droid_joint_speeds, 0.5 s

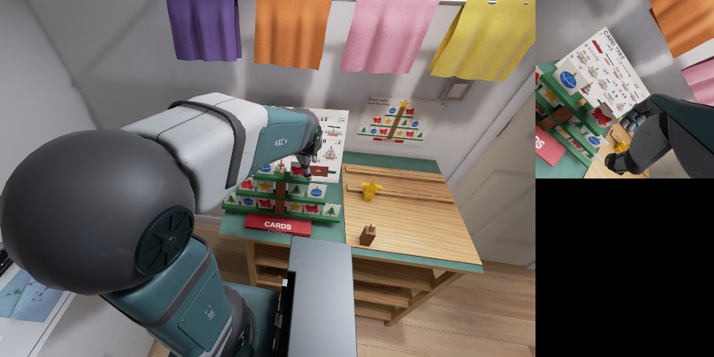R joints 108 -10 130 20 -22, -73 -405 1173, -24 -1 -97, -1 -100 1, 50, tips 15 15 124, 21 80 125, 4 79 125. Torso joints 699. Base. Head -80 47. Camera -46 94 1650, 12 -67 -73, -98 -17 0

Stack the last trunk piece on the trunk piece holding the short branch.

[0.00, 0.00, 0.00, 0.00, 0.00, 0.48, 0.000, 0.000, 0.000, 0.000, 0.000, 0.000, 0.000, 0.000, 0.000, 0.000, -0.101, 0.000, -0.015, 0.00, 0.00]
